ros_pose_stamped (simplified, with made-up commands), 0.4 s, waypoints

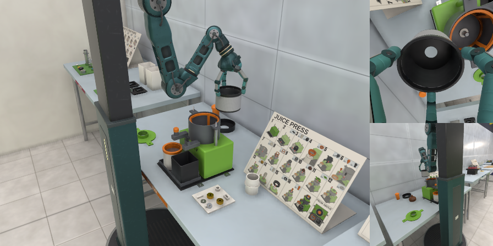R 366 -76 352, 0 0 -100, -70 71 0, 109, tips 0 -63 153, 53 31 153, -54 31 153. Base. Camera -348 -1144 860, 38 80 -46, 90 -44 -2
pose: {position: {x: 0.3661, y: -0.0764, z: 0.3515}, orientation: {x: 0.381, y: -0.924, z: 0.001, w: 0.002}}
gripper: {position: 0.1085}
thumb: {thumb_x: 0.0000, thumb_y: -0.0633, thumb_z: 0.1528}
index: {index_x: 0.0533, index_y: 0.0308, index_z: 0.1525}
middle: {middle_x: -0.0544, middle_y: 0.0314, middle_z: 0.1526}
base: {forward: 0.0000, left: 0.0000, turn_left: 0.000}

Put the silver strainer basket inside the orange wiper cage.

pose: {position: {x: 0.3667, y: -0.0763, z: 0.3517}, orientation: {x: 0.381, y: -0.925, z: 0.000, w: 0.002}}
gripper: {position: 0.0935}
thumb: {thumb_x: 0.0000, thumb_y: -0.0547, thumb_z: 0.1530}
index: {index_x: 0.0404, index_y: 0.0234, index_z: 0.1522}
middle: {middle_x: -0.0427, middle_y: 0.0246, middle_z: 0.1528}
base: {forward: -0.0138, left: 0.0000, turn_left: -0.002}
